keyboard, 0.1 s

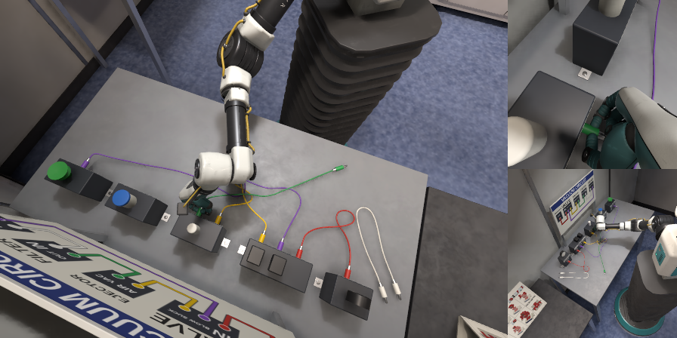R -152 688 120, 19 89 -42, -88 34 34, 1, tips 17 35 106, 18 57 108, 7 46 62, -10 43 56, -22 42 51. Base. Camera 718, 0 94 35, 100 0 0

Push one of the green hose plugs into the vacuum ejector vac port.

> s2 x1 thumb -2 -12 8 index -2 12 9
